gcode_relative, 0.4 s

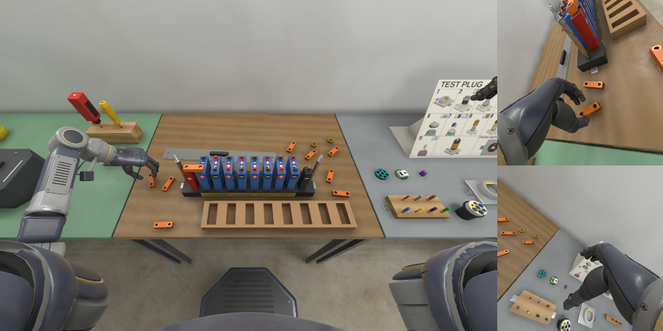R 450 -567 354, 0 -1 -100, 100 1 0, 96, tips 15 -12 123, 21 106 124, 4 106 125, -13 107 122, -28 104 102. L 476 375 47, 0 0 -100, -38 93 0, 30, tips 15 -24 124, 24 -69 126, 7 -69 125, -10 -40 66, -22 -39 59. Base. Head 0 54. Camera 106 -1 627, 58 0 -81, 0 -100 0

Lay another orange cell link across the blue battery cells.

T2 G91 G1 X0.1 Y-1.4 Z-25.3 A-0.5 B-0.5 C0.0 S19.3
T2 M100 (thumb) -0.1 -8.1 0.0
T2 M100 (index) 0.0 8.6 0.0
T2 M100 (middle) 0.0 8.1 0.0
